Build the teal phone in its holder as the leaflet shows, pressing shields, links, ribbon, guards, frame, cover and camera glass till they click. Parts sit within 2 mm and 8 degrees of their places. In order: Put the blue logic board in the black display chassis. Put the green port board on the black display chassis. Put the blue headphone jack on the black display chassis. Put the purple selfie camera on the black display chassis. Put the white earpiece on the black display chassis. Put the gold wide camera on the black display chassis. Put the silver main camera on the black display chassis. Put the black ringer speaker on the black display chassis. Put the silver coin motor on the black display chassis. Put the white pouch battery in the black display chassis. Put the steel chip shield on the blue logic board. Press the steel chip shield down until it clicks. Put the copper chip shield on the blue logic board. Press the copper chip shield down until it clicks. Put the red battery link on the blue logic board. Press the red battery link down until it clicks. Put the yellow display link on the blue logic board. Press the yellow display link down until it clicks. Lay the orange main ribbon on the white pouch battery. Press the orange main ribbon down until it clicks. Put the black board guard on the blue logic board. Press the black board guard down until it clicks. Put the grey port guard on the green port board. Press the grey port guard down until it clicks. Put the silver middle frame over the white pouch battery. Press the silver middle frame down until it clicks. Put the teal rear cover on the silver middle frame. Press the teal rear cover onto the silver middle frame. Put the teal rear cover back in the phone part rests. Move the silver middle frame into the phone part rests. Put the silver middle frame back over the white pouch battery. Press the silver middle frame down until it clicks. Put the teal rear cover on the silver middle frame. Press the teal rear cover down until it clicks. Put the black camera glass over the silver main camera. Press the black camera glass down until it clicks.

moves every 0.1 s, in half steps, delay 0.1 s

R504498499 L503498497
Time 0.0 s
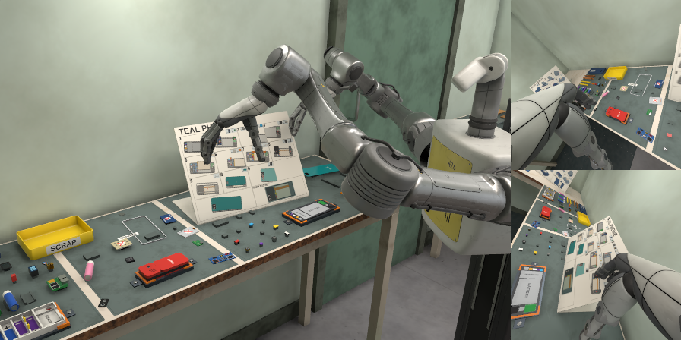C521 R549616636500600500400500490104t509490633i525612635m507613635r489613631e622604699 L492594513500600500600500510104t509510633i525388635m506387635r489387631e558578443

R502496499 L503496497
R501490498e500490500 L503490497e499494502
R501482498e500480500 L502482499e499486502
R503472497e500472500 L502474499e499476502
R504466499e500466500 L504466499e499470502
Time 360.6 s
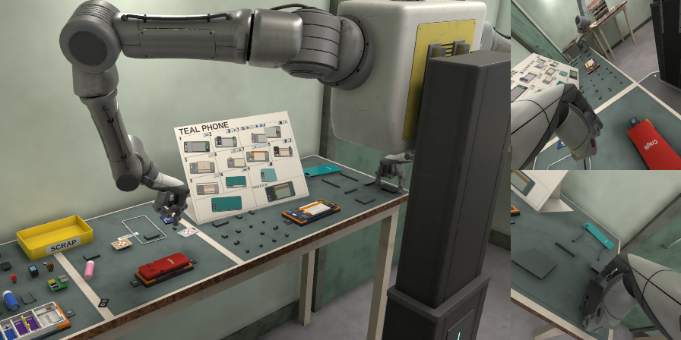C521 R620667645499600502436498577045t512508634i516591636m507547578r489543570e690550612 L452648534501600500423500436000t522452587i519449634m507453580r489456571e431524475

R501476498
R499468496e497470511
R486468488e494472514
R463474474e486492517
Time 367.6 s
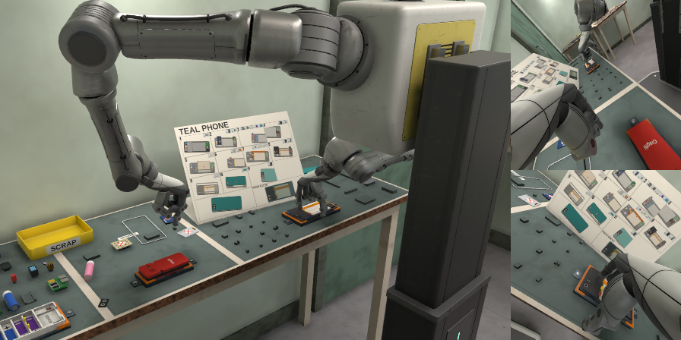C521 R545661580506600493436510576050t511505634i516596636m507547580r489543571e635606608 L452648534501600500423501436000t522452587i519449634m507453580r489456571e431524475

R502508499
R504506499
R504506499
R502506499
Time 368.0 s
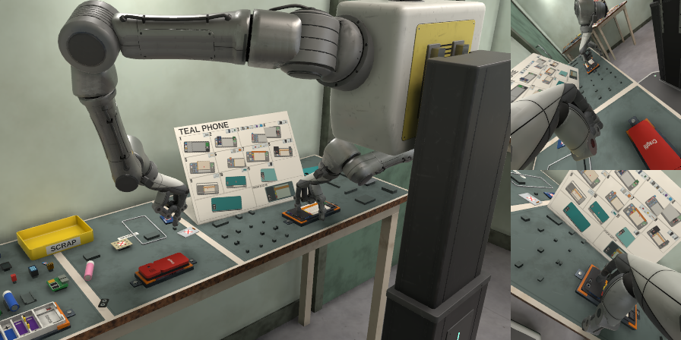C521 R545662580506600493436509576050t511505634i516596636m507547580r489543571e635606607 L452648534501600500423501436000t522452587i519449634m507453580r489456571e431524475

R502508499
R502512501
R504518501
R504524501i501502500
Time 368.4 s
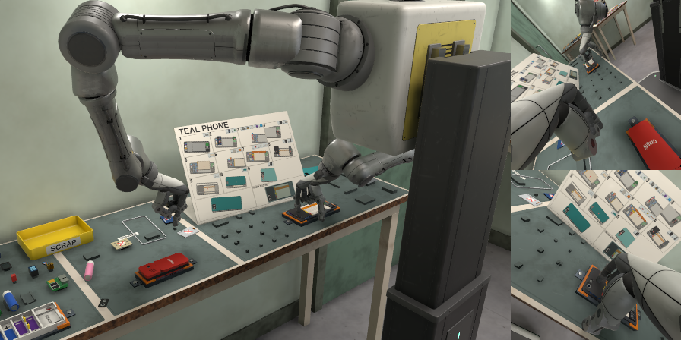C521 R544663580504600494436508577049t511505634i516595635m507547580r489543571e636606607 L452648534501600500423501436000t522452587i519449634m507453580r489456571e431525475

R506530498
R506534500
R506534500i502504500
R506530500
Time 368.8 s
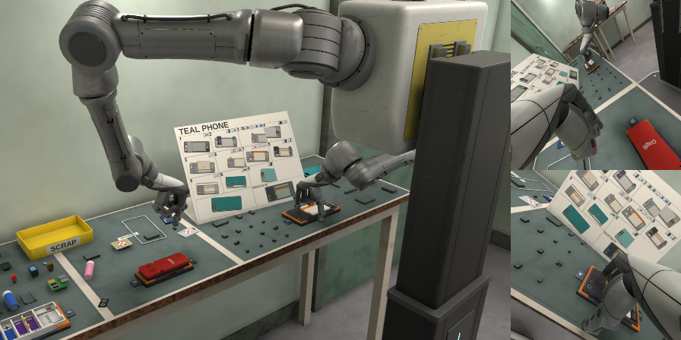C521 R544664580502600496436504577049t511505634i515594635m507547580r489543571e636607606 L452648533501600500423501436000t522452587i519449634m507453580r489456571e431525475

R506520500i503505501
R507506502e491494511
R507496502i503505502e490492514
R504486501i502505501
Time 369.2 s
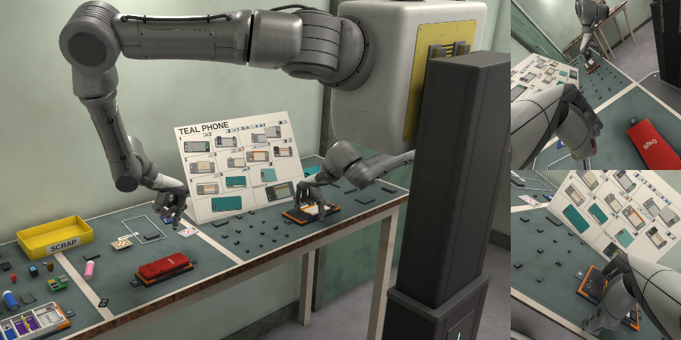C521 R544663580504600495436507577050t511505634i517595636m507547580r489543571e636606607 L451648534501600500423501436000t522452587i519449634m507453580r489456571e431525475

R504482499i501505500
R502480499499500498500i499499500
R501480504502500501500i498497500
R498484513503500503500
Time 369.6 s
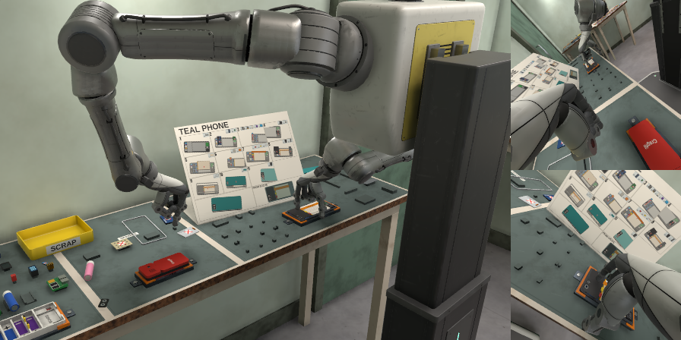C521 R544659581505600494436508577051t511505634i517599636m507547580r489543571e635606608 L452648534501600500423501436000t522452587i519449634m507453580r489456571e431524475

R488494531506500505500
R484502545508500506500i500499499e494484521
R486504542
R490504530504500505500
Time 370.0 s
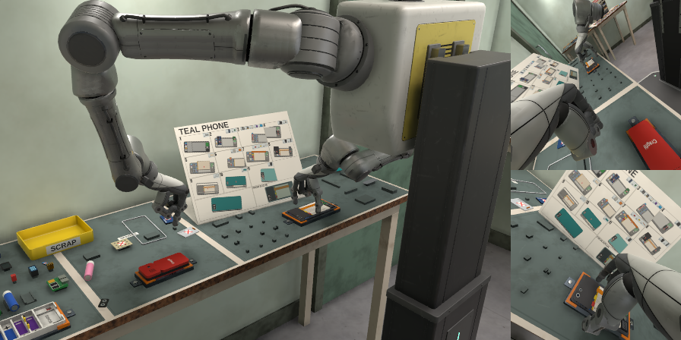C521 R541659588502600498436503577050t511505634i516596635m507547580r489543571e635603611 L451648534501600500423501436000t522452587i519449634m507453580r489456571e431524475

R496502516503500503500
R500500508
hold
hold
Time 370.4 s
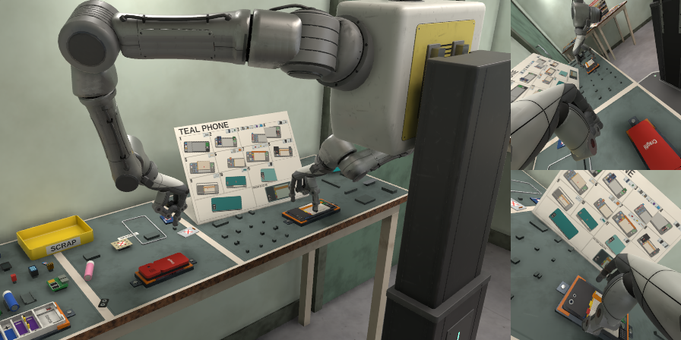C521 R540660591501600500436501577050t511505634i516596635m507547580r489543571e635603612 L452648534501600500423501436000t522452587i519449634m507453580r489456571e431524475

hold
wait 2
R514498510500508500500t500501499i500499500
R528498525500518500500t500504500i500493501
R546498540500528500500t500501500i500499500e535492498
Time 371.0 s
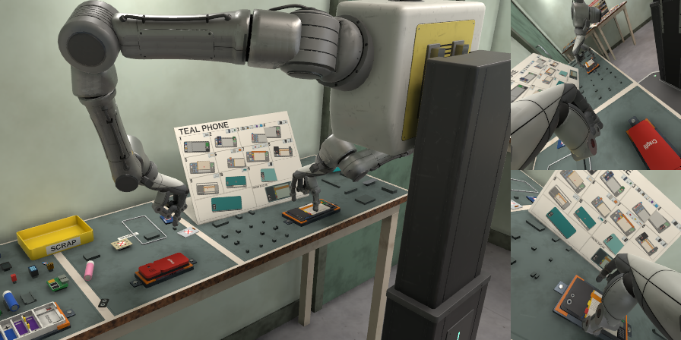C521 R544659594501600499443501582046t511507634i516593636m507547580r489543571e638603611 L451648534501600500423501436000t522452587i519449634m507453580r489456571e431524475

R558498551502534501500i500501500e543490497
R561498557502538499500e544490495
R562498559502540499500e544490493
R564498558500540500500e542488493
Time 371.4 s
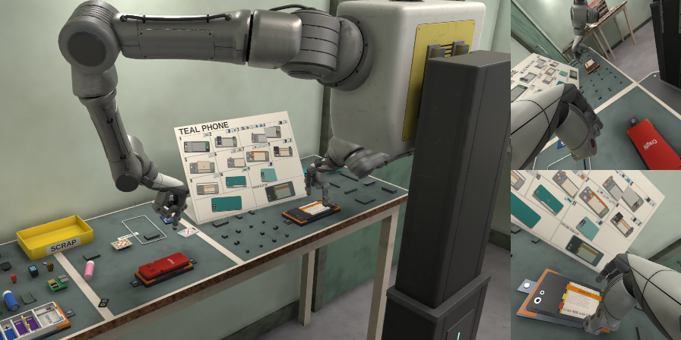C521 R555659604501600500463501593048t511507634i516595635m507547580r489543571e647600610 L452648534501600500423501436000t522452587i519449634m507453580r489456571e431524475

R563498556502540499500e540488494
R561496557502540499500e536488493
R561496557502540499500e531488493
R562498559502540499500e532488494
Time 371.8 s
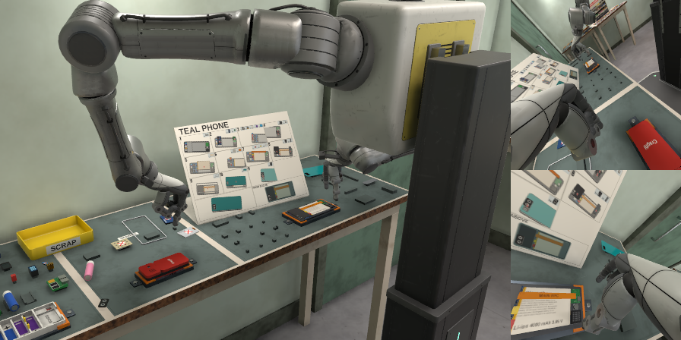C521 R567659616500600500491500600048t511506634i516595635m507547580r489543571e656597608 L452648534501600500423501436000t522452587i519449634m507453580r489456571e431524475

R561498557501540498500e528488496
R563498556501540498500e526488496
R561496557502540499500e526488496
R561496557502538499500e524488495
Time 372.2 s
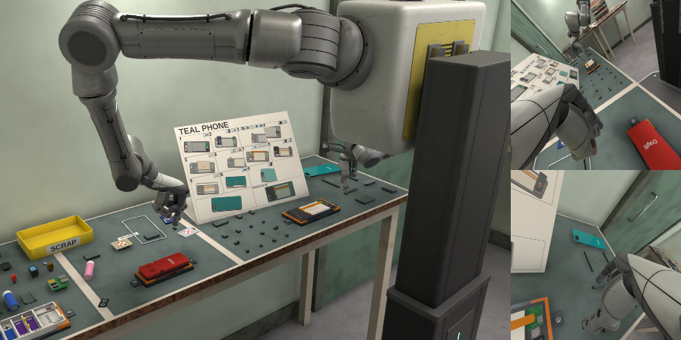C521 R582658629500600500523500597048t511506634i516595635m507547580r489543571e662594607 L452648534501600500423501436000t522452587i519449634m507453580r489456571e431525475

R562496559502538499500e520488496
R563498556502540499500e518490497
R561498557502540499500e515490500
R561496557502540499500
